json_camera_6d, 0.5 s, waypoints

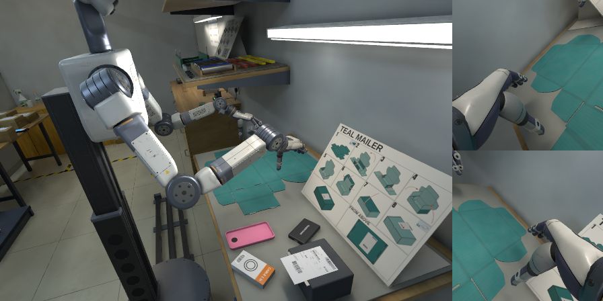R 245 31 983, 22 72 66, 70 -59 40, 96, tips 15 -12 123, 21 106 124, 4 106 125, -13 107 122, -28 104 102. L 131 -90 1313, 34 89 30, -92 25 30, 96, tips 15 12 123, 21 -106 124, 4 -106 125, -13 -107 122, -28 -104 102. Base. Camera 1540, -11 -89 -45
{"right": {"position": [0.245, 0.031, 0.983], "rotation": [-0.678, -0.378, 0.631, 0.703, -0.585, 0.404], "gripper": 0.096, "thumb": [0.015, -0.012, 0.123], "index": [0.021, 0.106, 0.124], "middle": [0.004, 0.106, 0.125], "ring": [-0.013, 0.107, 0.122], "little": [-0.028, 0.104, 0.102]}, "left": {"position": [0.131, -0.090, 1.313], "rotation": [-0.192, 0.376, -0.907, -0.921, 0.251, 0.299], "gripper": 0.096, "thumb": [0.015, 0.012, 0.123], "index": [0.021, -0.106, 0.124], "middle": [0.004, -0.106, 0.125], "ring": [-0.013, -0.107, 0.122], "little": [-0.028, -0.104, 0.102]}, "base": [0.000, 0.000, 0.000]}

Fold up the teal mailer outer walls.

{"right": {"position": [0.242, 0.064, 0.976], "rotation": [-0.661, -0.359, 0.659, 0.711, -0.582, 0.396], "gripper": 0.096, "thumb": [0.015, -0.012, 0.123], "index": [0.021, 0.106, 0.124], "middle": [0.004, 0.106, 0.125], "ring": [-0.013, 0.107, 0.122], "little": [-0.028, 0.104, 0.102]}, "left": {"position": [0.131, -0.091, 1.313], "rotation": [-0.191, 0.376, -0.907, -0.921, 0.250, 0.298], "gripper": 0.096, "thumb": [0.015, 0.012, 0.123], "index": [0.021, -0.106, 0.124], "middle": [0.004, -0.106, 0.125], "ring": [-0.013, -0.107, 0.122], "little": [-0.028, -0.104, 0.102]}, "base": [0.000, 0.000, 0.000]}
